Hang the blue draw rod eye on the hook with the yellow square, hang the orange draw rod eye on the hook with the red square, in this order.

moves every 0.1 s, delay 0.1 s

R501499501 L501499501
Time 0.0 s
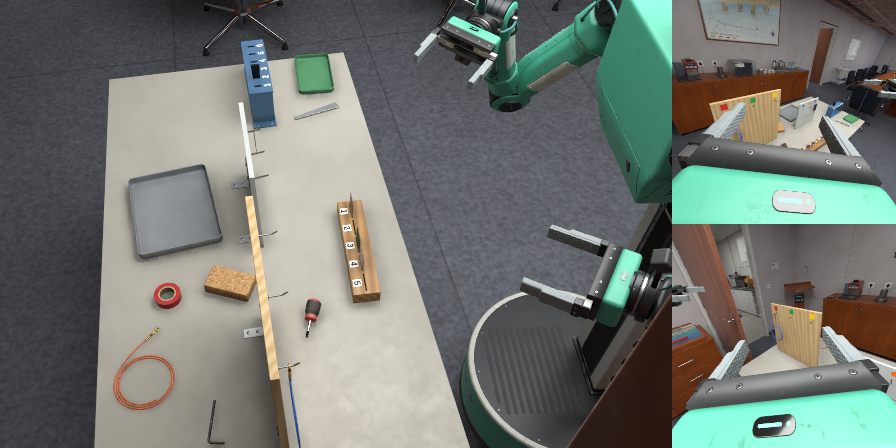C551 R551706516442508419418491557110e612782597 L571697398414507550551509586110e653780376

B502503505
B508513517
B515525533
B521536547
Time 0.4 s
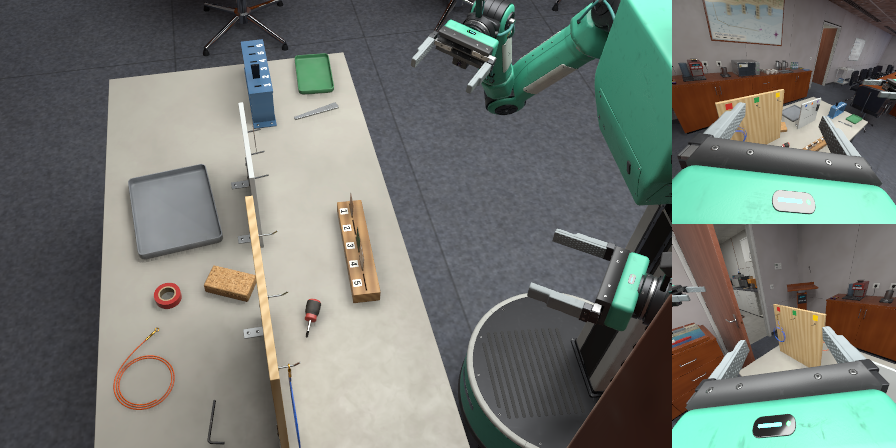C551 R549706510445507417416491554110e608782593 L573696393412507547547509588110e654780374

B526544558
B529550565
R503499500 B529551568
B527549565
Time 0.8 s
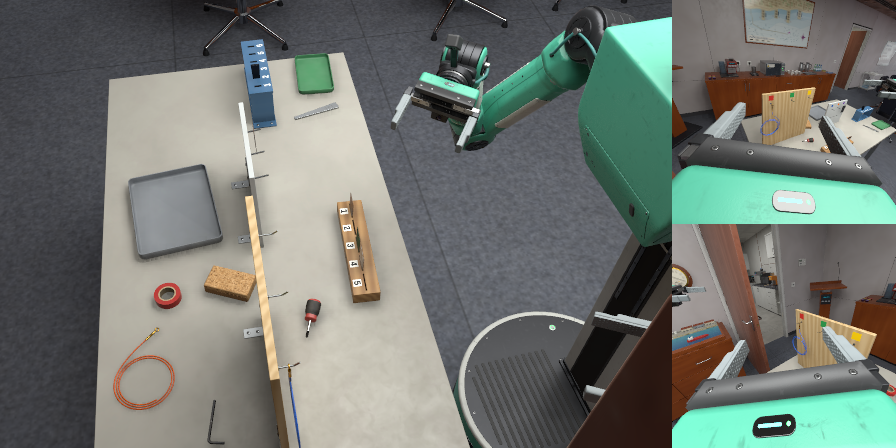C551 R538706464461508408408491538110e584782561 L583698353405507530531508595110e666780353

B525544558
B521536548
B515524534
B507512517
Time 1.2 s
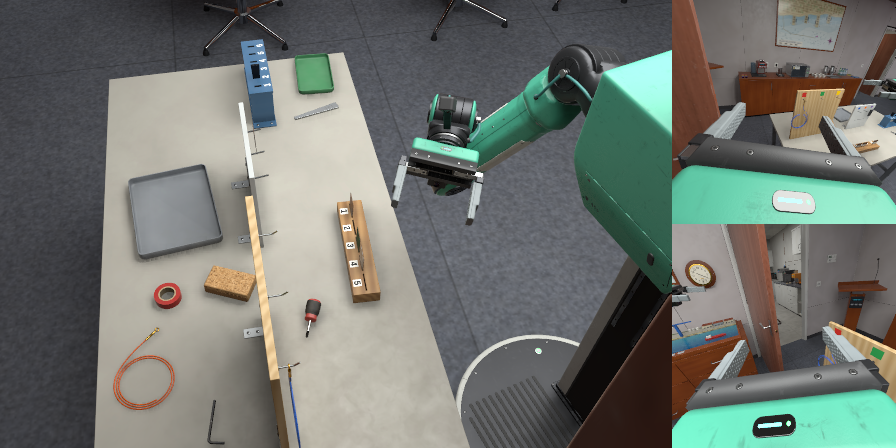C551 R537706423477508403403491523110e565782525 L600698321401507515515508599110e683780334

hold
hold
hold
hold
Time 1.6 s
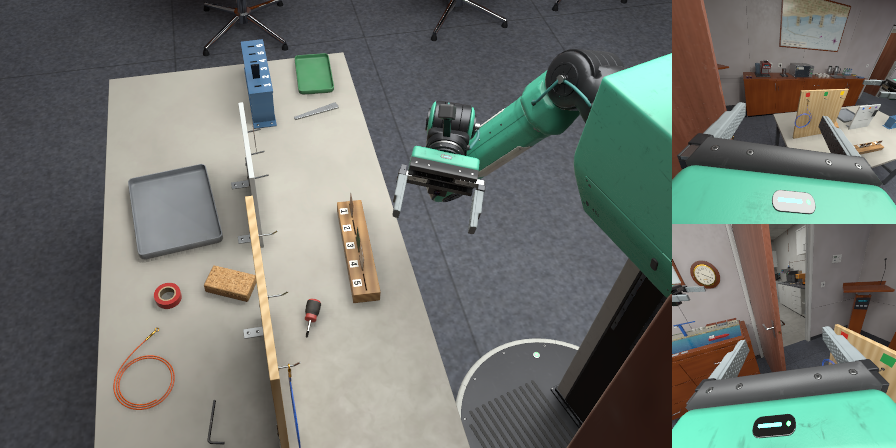C551 R538706422478507403403491521110e563782519 L602697321401507513513509599110e686780331

hold
hold
hold
hold
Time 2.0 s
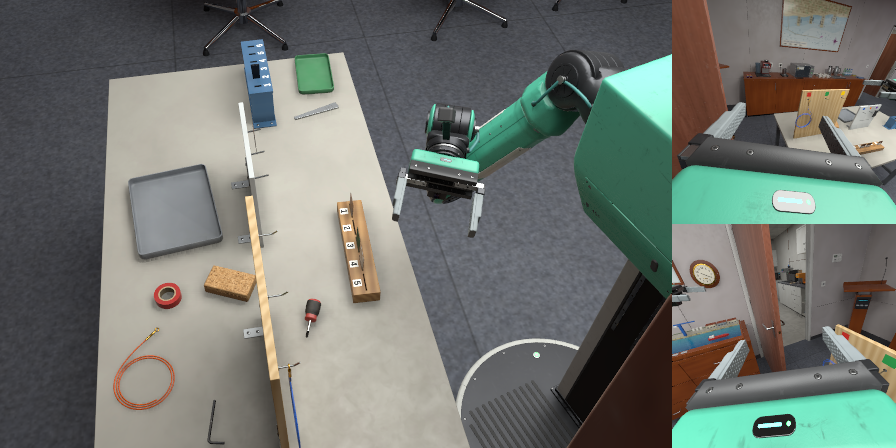C551 R537706420478508403403491521110e562782519 L602698319401507513513508599110e686780331

hold
R494499496502503498486
R486499490504506496476
R479502485505510494500
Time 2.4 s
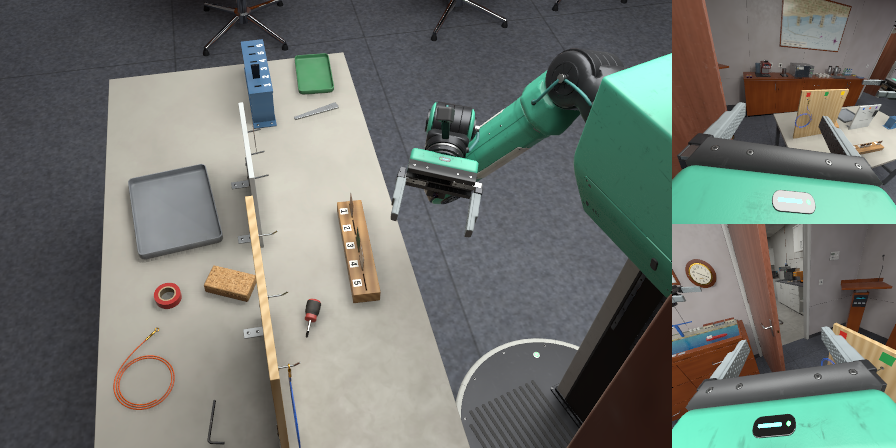C551 R536706420477509403403492523107e561782517 L602697320401507513513509599110e686780332

R474507482507513492492
R472511481508514492500
R471514481508515492492
R472517482507515492500
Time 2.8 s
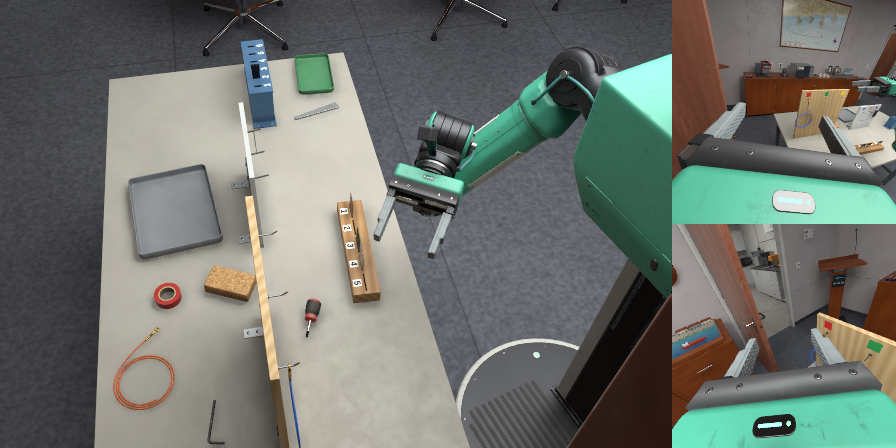C551 R525709412462522410408499539078e554778506 L602697320401507513513508599110e686780331

R474519482507516492494
R475521483506516492500
R476522483506516493493e497495476
R477523482506516493500e474477502
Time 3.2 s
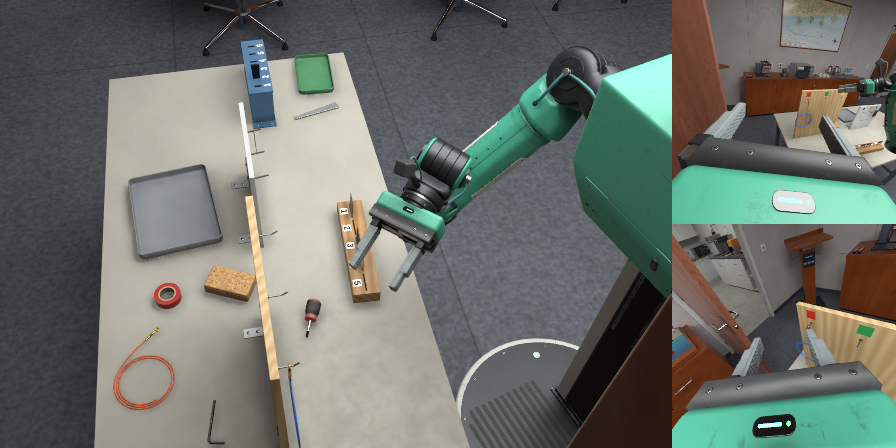C551 R512719402444538426422506562057e552777493 L602697320401507513513508599110e686780332

R479524483506516493494e446449529
R478527487506517494500e440434533
R477528489505517494492e452436516
R479528488505517494500e467447497
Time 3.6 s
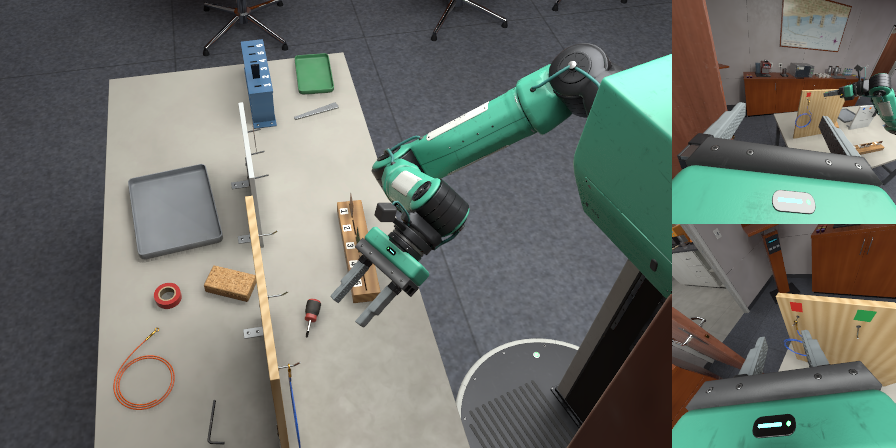C551 R502730395432549446441506580043e534759500 L602697320401507513513509599110e686780331

R482529486505517494491e478459484
R484529486505518495500e486469476
R486529488505518496494e492478471
R489530489504516497500e497485470
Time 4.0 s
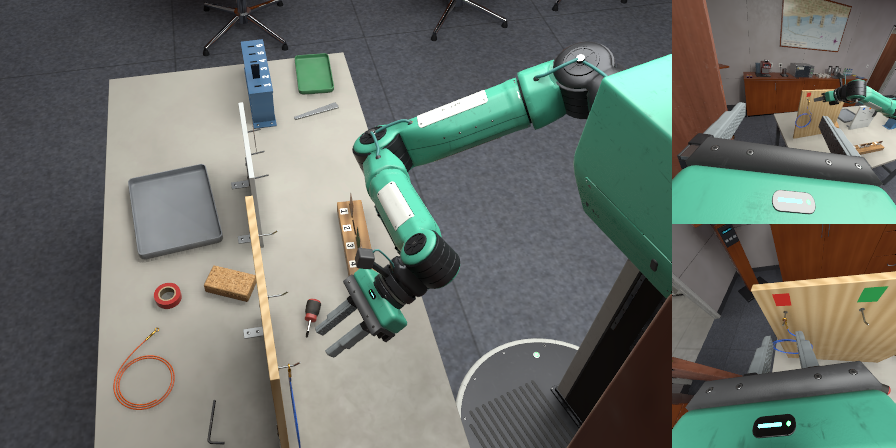C551 R493743388424558470465503594028e524740494 L602697319401507513513508599110e686780332

R491530490503513497500e500492473
R494523494502508498500e501497483
R496514498e501499493
R498507501500501500500e499496499
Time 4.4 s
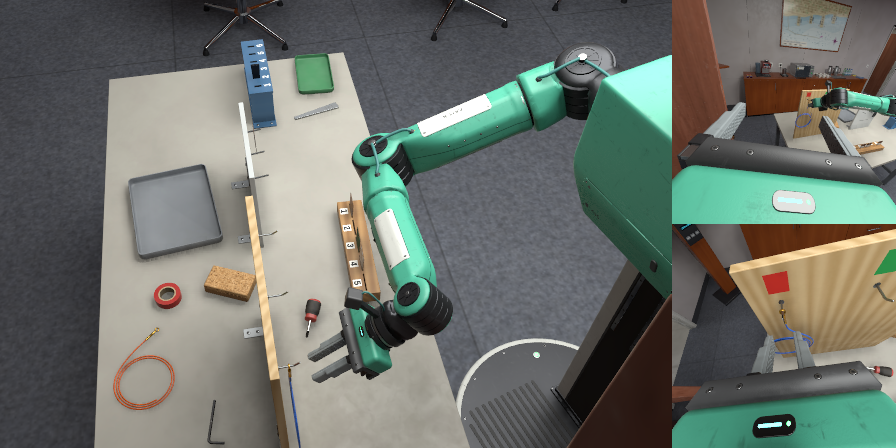C551 R489755384422561485481500598028e523736484 L602698319401507513513508599110e686780331

Re498494500
hold
hold
hold
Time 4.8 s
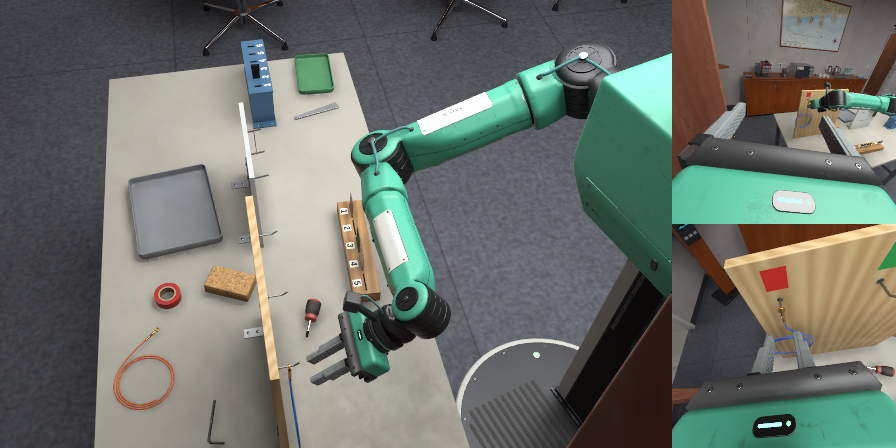C551 R489756384422561486482500598028e522734484 L602697320401507513513508599110e686780332

hold
R501499502
hold
R501498503
R501498503
hold
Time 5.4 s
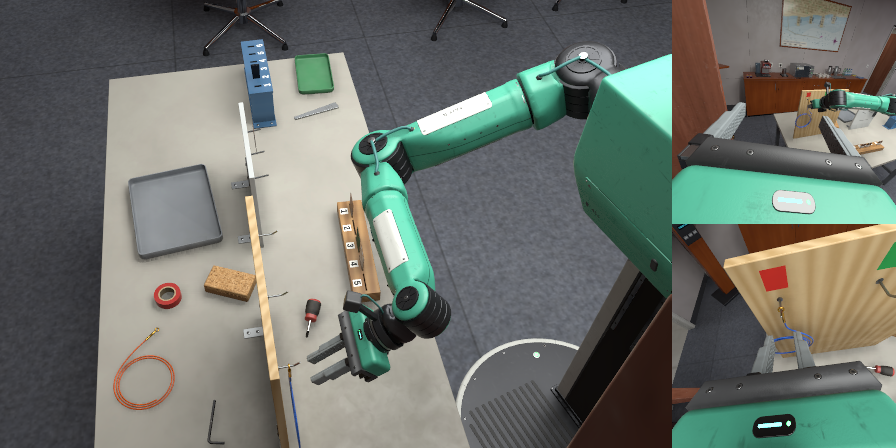C551 R489756384422561486482500598028e522734484 L602697320401507513513508599110e686780332

R501499502
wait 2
R492499500500500500495e496490499
R484499500500501499492e493481499
R482501500e493479499
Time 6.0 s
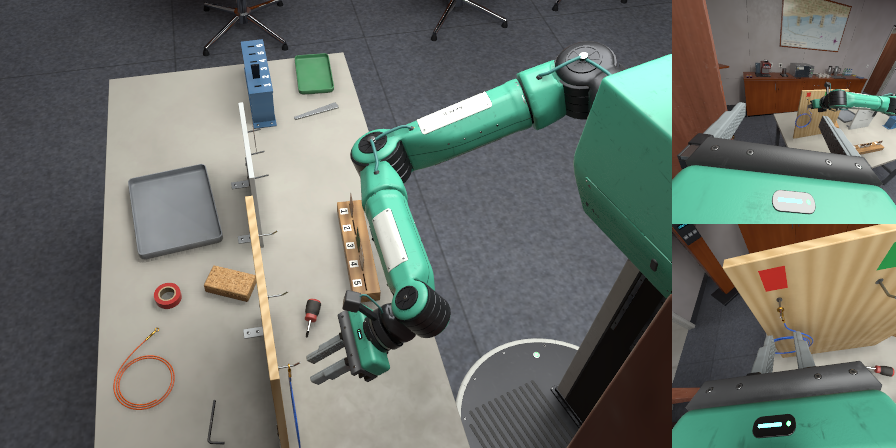C551 R488756384422561486482500598028e522732484 L602697320401507513513508599110e686780332

R485504499e495482498
R489504499e497487498
R492503500e498491498
R496502501e499496499
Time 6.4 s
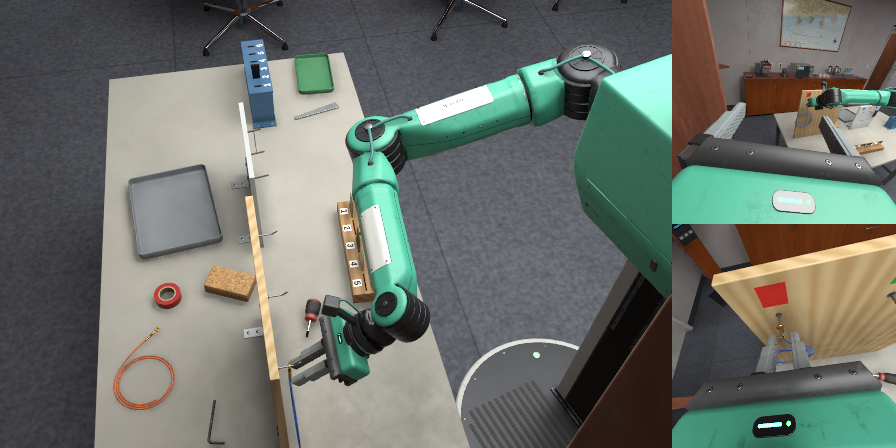C551 R481757383423562486483500598020e519725484 L602697319401507513513508599110e686780332

R499500502500500500497
hold
R501499502500500500483
Re499496499
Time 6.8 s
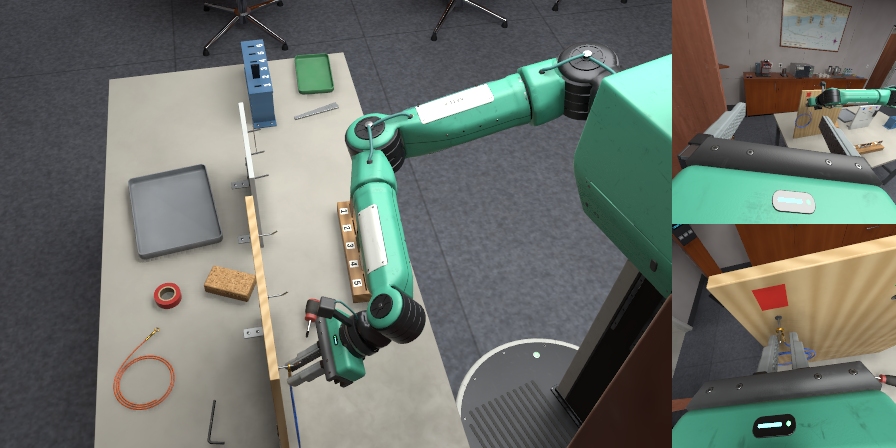C551 R480758383423562487483500598017e519723484 L602697320401507513513508599110e686780332

hold
hold
hold
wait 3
R503499502500500497500e500497497
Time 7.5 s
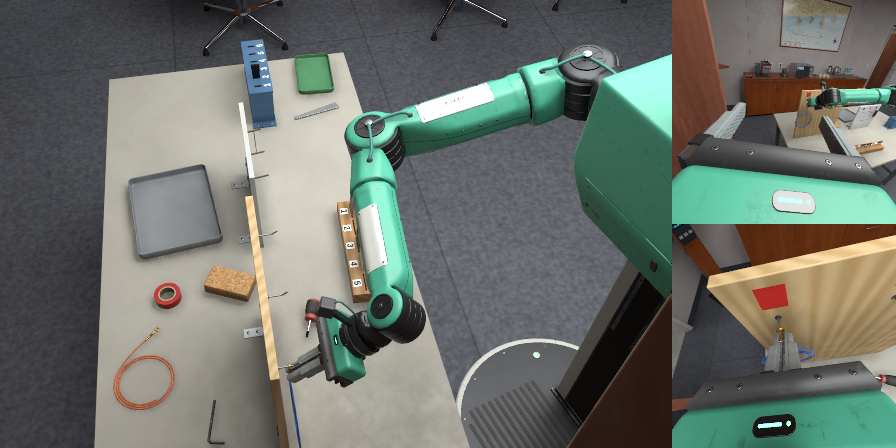C551 R480758383423562486483500598004e519722484 L602697320401507513513508599110e686780331

R505498502501500493500e499494499
R508498502502500490500
R509497503502500489500
R509496503502500488500
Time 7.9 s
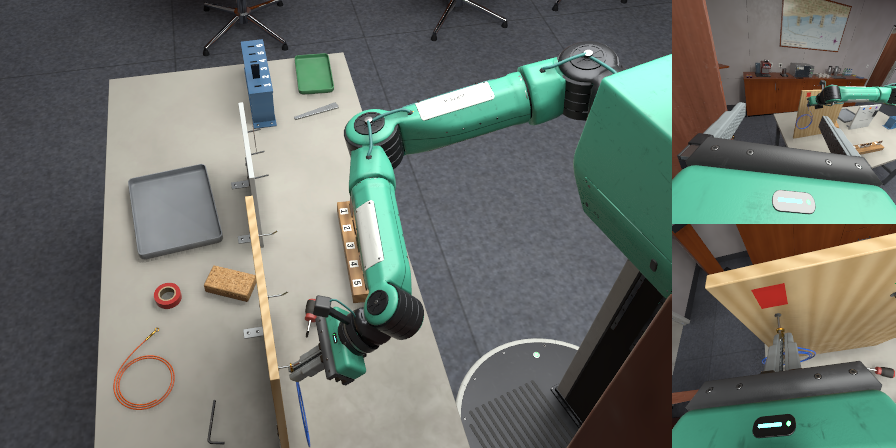C551 R481758383427567487483500598004e518721483 L602698320401507513513508599110e686780332

R509495503502500489500
R510494503502500490500
R512492503502500491500
R517488505
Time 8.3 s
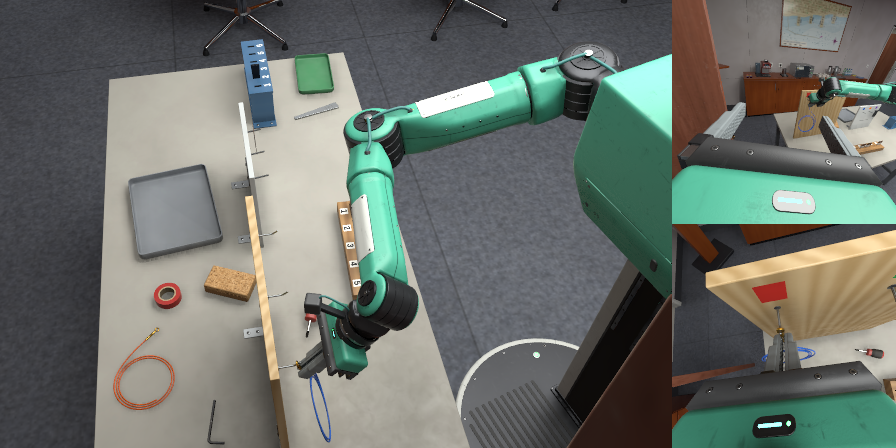C551 R485757384440579489482500598004e518719483 L602697320401507513513508599110e686780331

R521485508500500498500
R517485521
R510487535
R501493546
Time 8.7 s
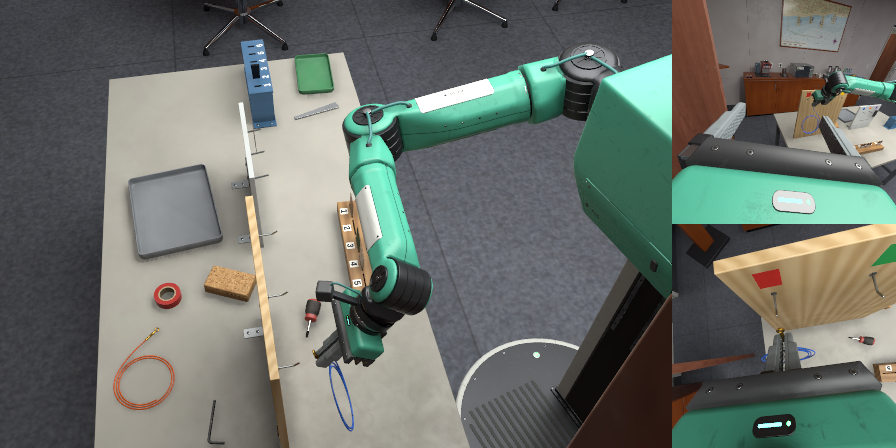C551 R493752386445583490482500598004e517717486 L602698319401507513513508599110e686780331

R494498551
R491499553
R492499553
R492499553
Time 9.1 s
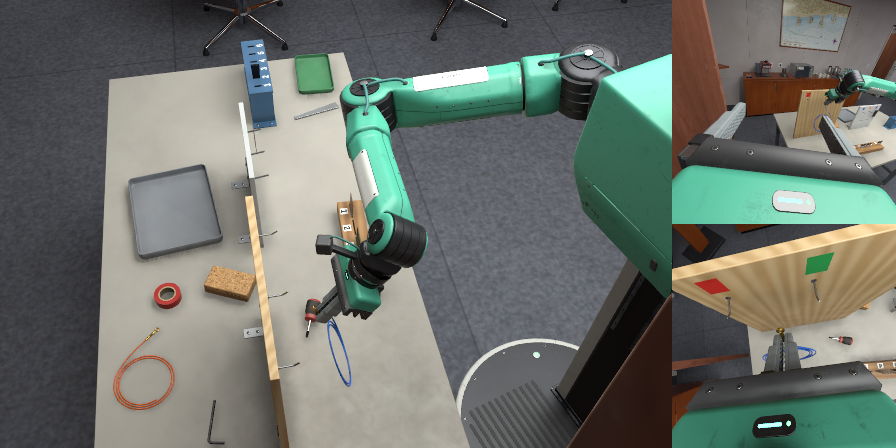C551 R492749409445583490482500598004e516717506 L602697320401507513513508599110e686780331

R492499553
R492499552
R492499552e514493549
R491499551e516491547
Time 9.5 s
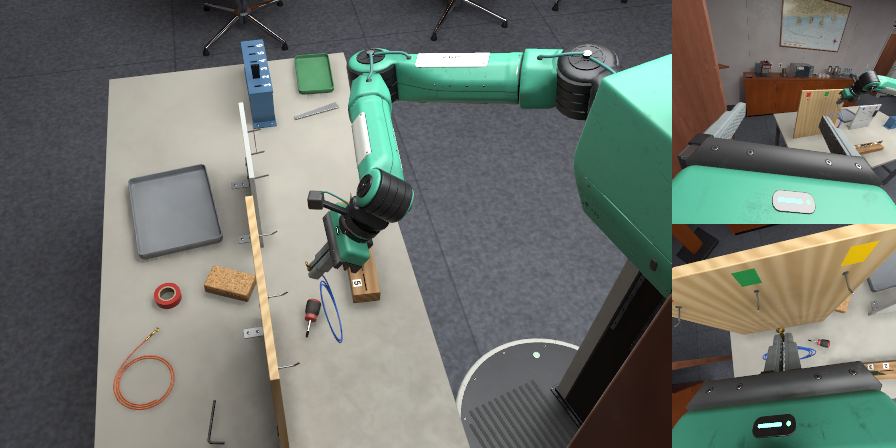C551 R489749429445583490482500598004e520717529 L602697320401507513513508599110e686780331

R490500547
R488504537
R486507526
R487507513
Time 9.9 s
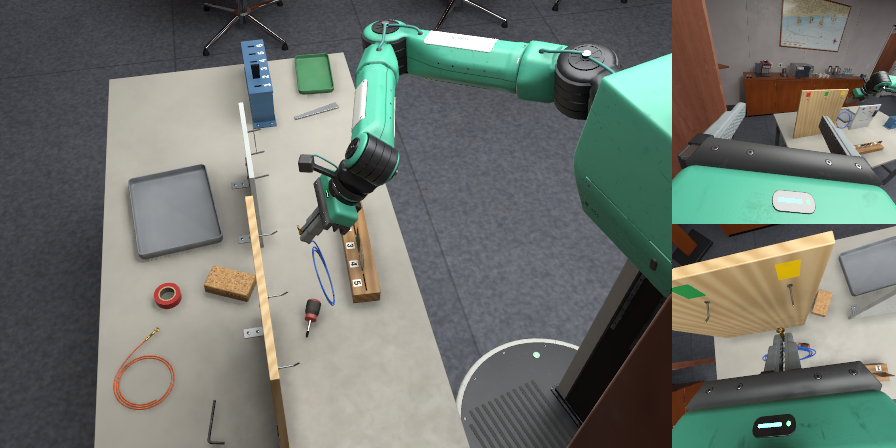C551 R484749449445583490482500598004e528714548 L602697320401507513513509599110e686780331

R490506504
R495503500
R499501500
hold
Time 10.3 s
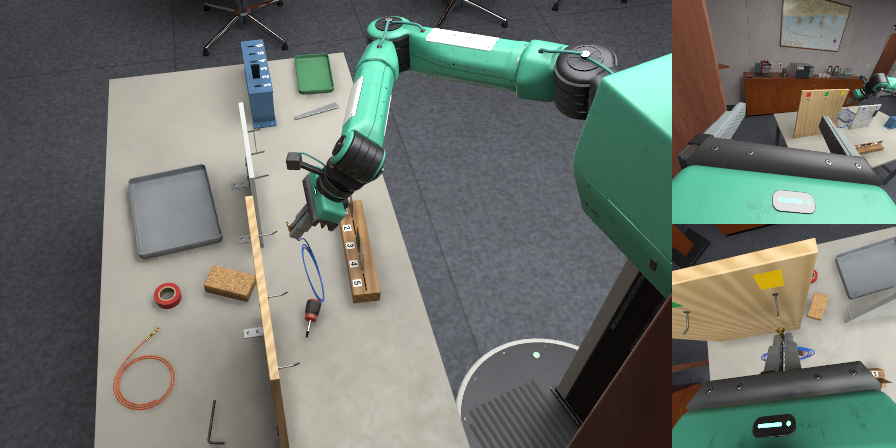C551 R479753454445583490482500598004e529715550 L602697320401507513513508599110e686780331

R501499501
hold
hold
hold
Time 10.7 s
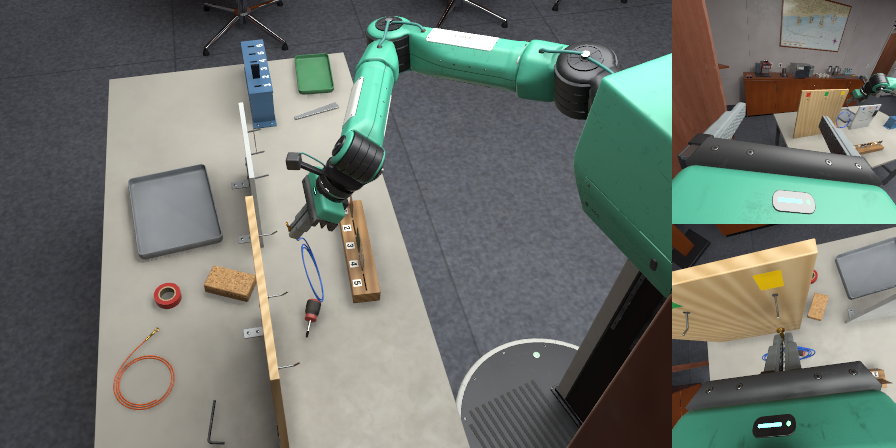C551 R479753454445583490482500598004e529715550 L602697320401507513513509599110e686780331

R501499500
R501499499
R501499499
hold
hold
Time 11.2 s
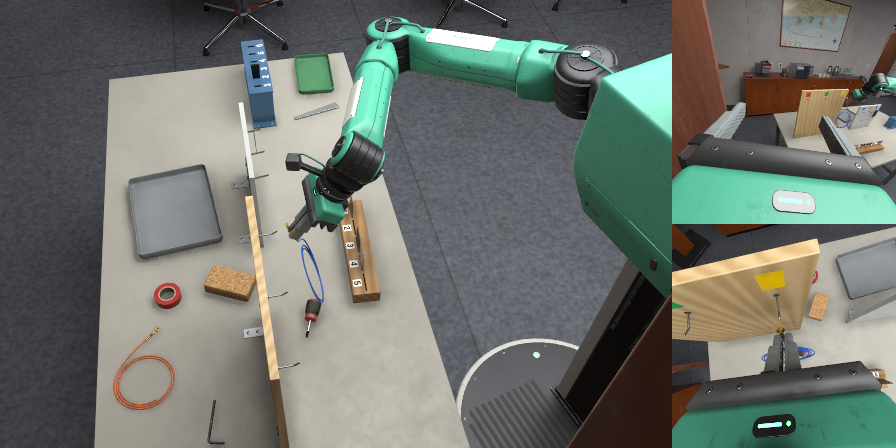C551 R479753454445583490482500598004e529715550 L602697320401507513513508599110e686780331

R496502500
R492505499500500499500
R492506499
R493505499
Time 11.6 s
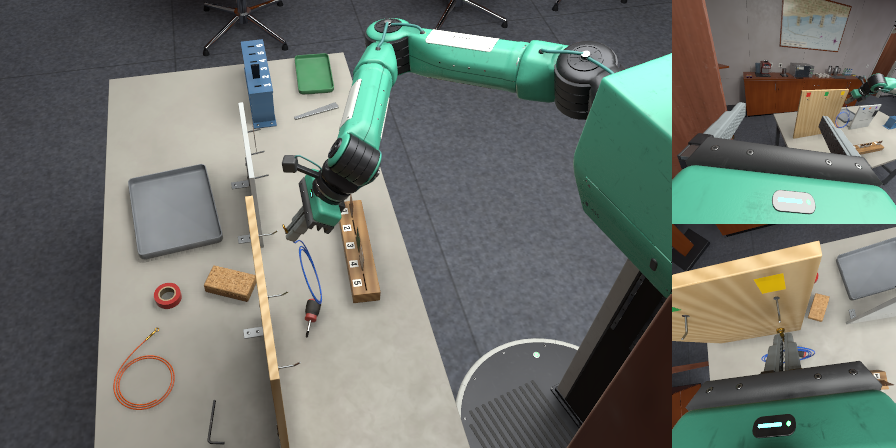C551 R477754454446583490482500598004e529715549 L602697320401507513513509599110e686780331

R495503500
R497502500500500501500
R497502500500500502500
R496502499500500503500
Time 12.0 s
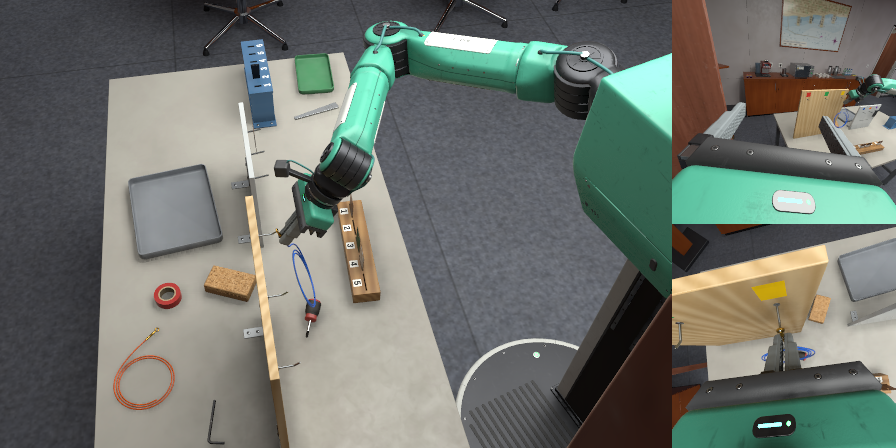C551 R474756453446583490482500598004e528716548 L602697320401507513513508599110e686780331

R495502499499500505500
R494503499499500507500
R495502499498500509500
R495501499498500510500
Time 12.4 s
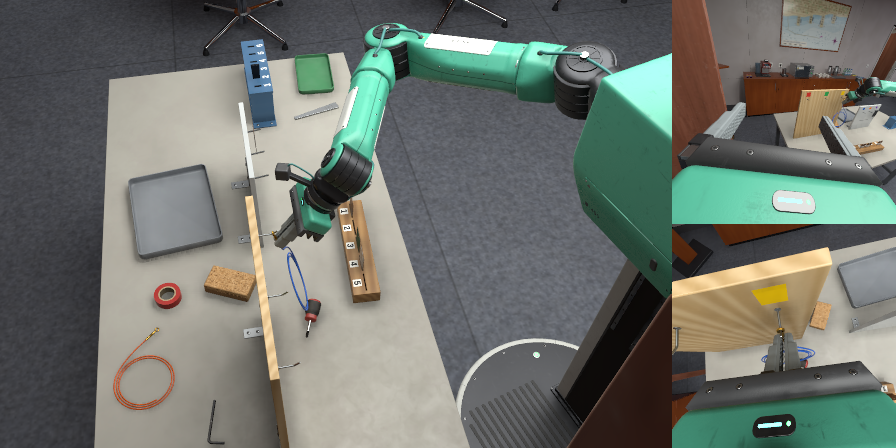C551 R471757453440579490483499598004e528718548 L602697320401507513513508599110e686780331

R495500500498500509500
R496499500498499508500
R498499500499499506500
R499499500499500504500
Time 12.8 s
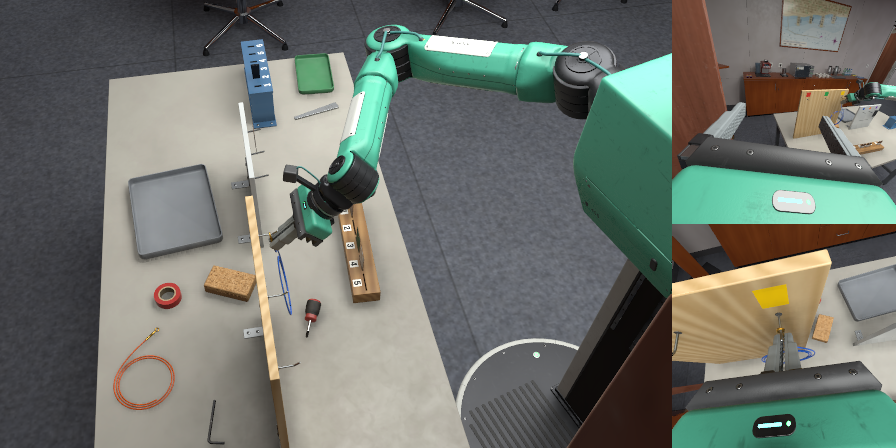C551 R469758452430570488482500598004e530720549 L602697320401507513513508599110e686780331

hold
R501499501
hold
hold
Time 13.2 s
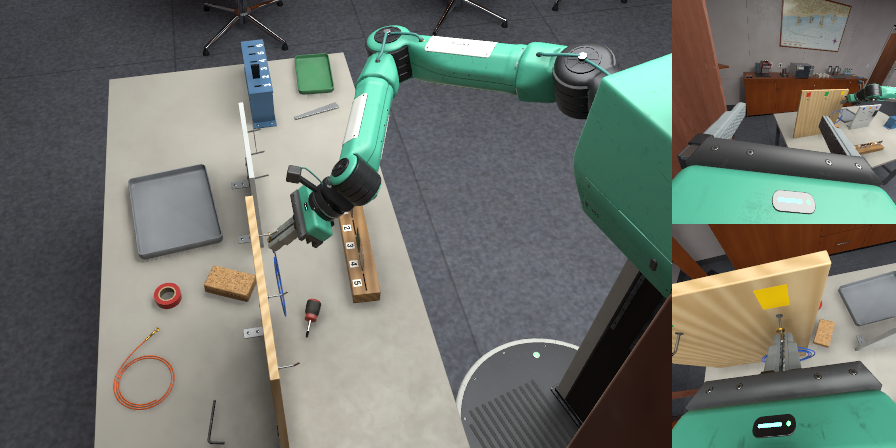C551 R468758452427568487482500598004e530720549 L602697320401507513513508599110e686780331

hold
hold
R501499501500500500524
hold
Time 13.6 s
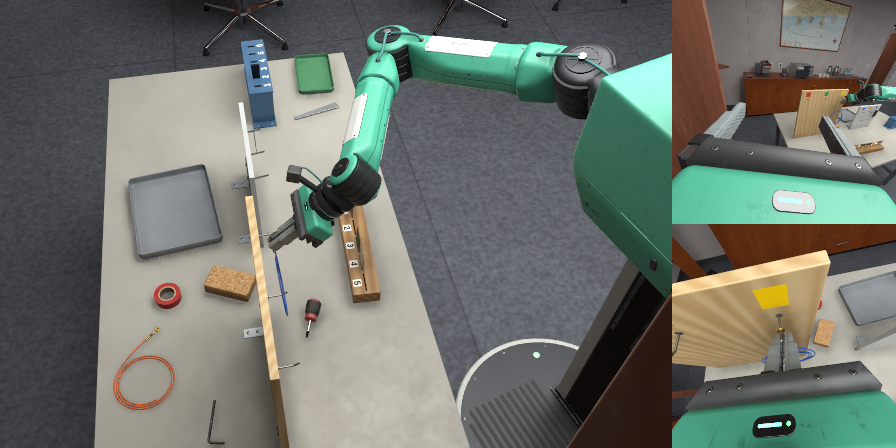C551 R468758452427568487482500598004e530720550 L602697320401507513513509599110e686780331

hold
hold
R503498501
R512496502e500495502
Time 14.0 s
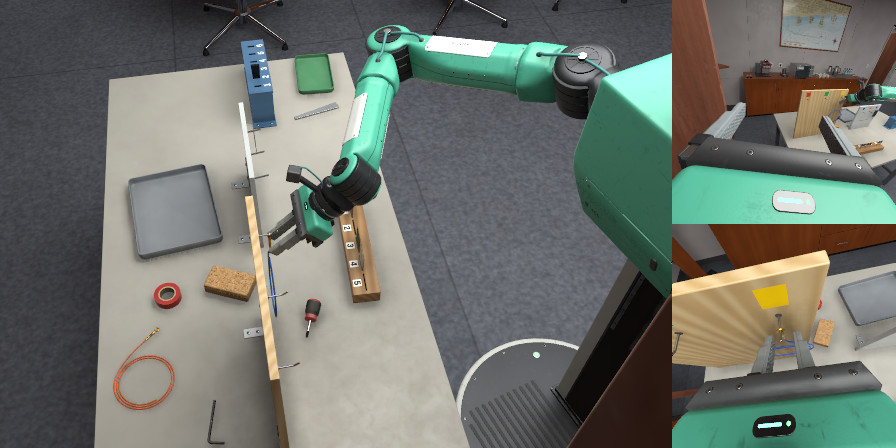C551 R468758452428568487482500598028e530720550 L602697320401507513513509599110e686780331

R522493506
R528490513
R527489521499501499500
R518491535495502497500
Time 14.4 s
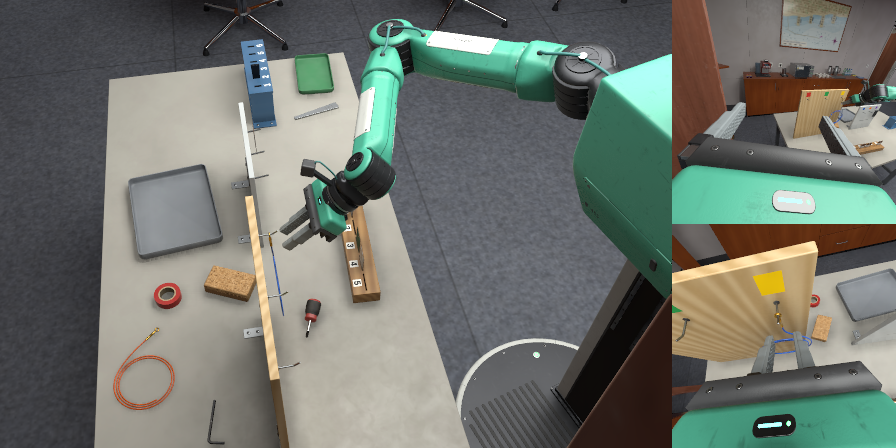C551 R476755455427567487482500598028e532718554 L602697320401507513513508599110e686780331

R507495547491503495500
R499497551488505493500
R495498550486506491500
R493498548485506491500
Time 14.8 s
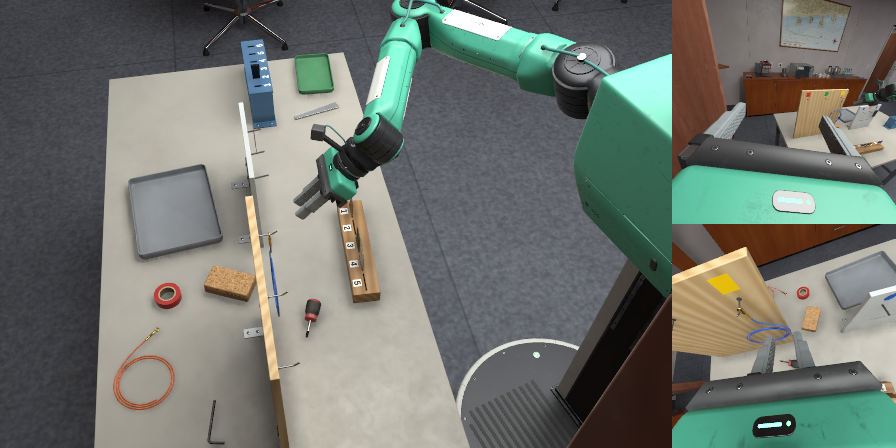C551 R480753473431570482487513598028e545712571 L602697320401507513513509599110e686780331

R492498547485506492500
R491498548485506491500
R490498548485506491500
R490499547485506491500
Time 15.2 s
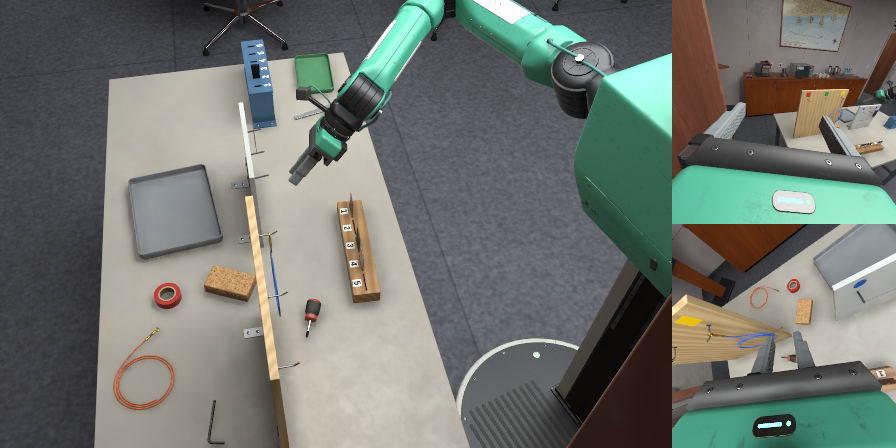C551 R476753494439574472500536593028e562702586 L602697320401507513513509599110e686780331

R491499546485505492500
R491498543486505492500
R492498538488505493500
R494499527491504495500
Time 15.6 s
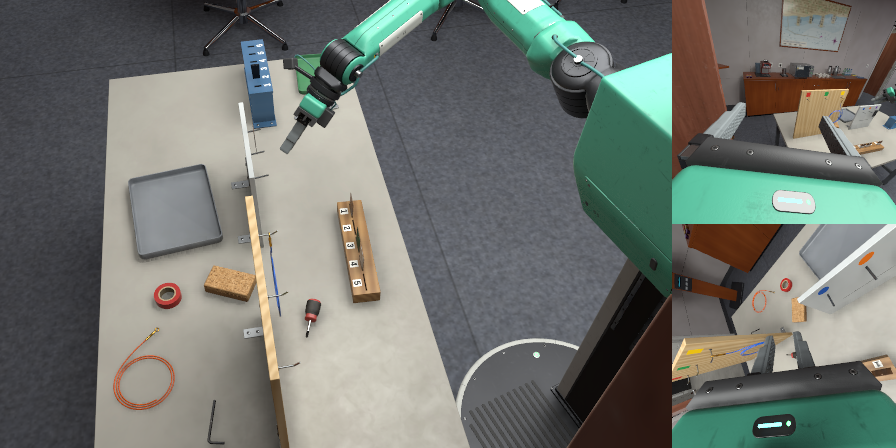C551 R472752514445573460513555583028e574695592 L602697320401507513513509599110e686780331

R497499517494503497500
R500499507
hold
hold
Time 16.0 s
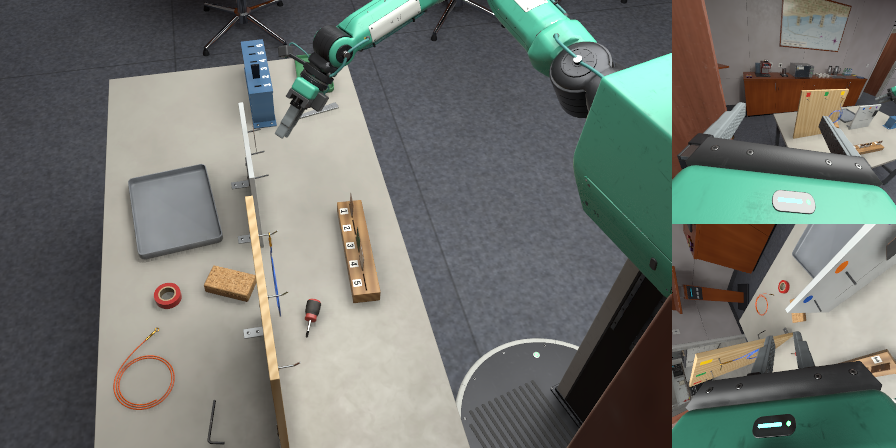C551 R470752522447572455519562576028e577693593 L602697320401507513513509599110e686780331

hold
hold
B504497506
B513490520
B525481537
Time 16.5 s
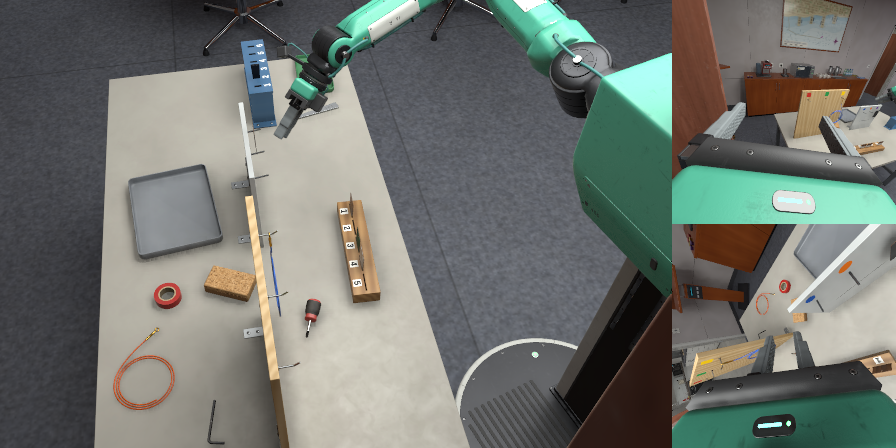C551 R468751520447572454518562576028e576693593 L603697320401507511512509599110e686780332

B534473550
B539470557
B539471557
B533475549
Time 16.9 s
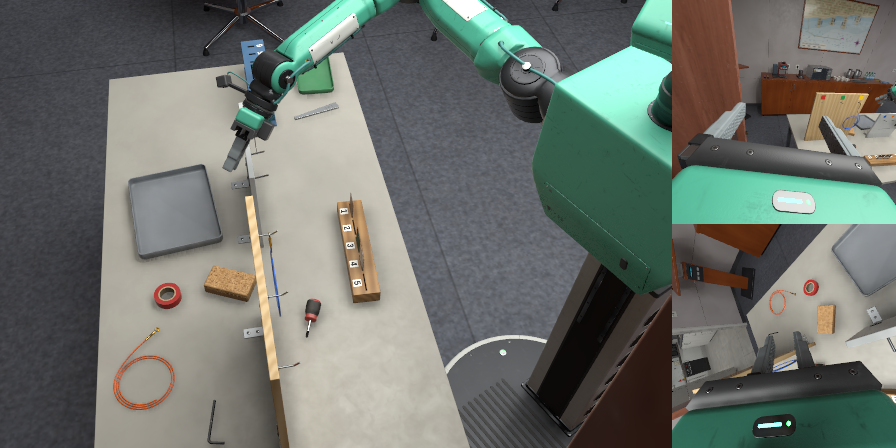C551 R444752497454572447508562578028e540693583 L604697317400507498499509600110e686780340

B523482534
B510492516
hold
hold
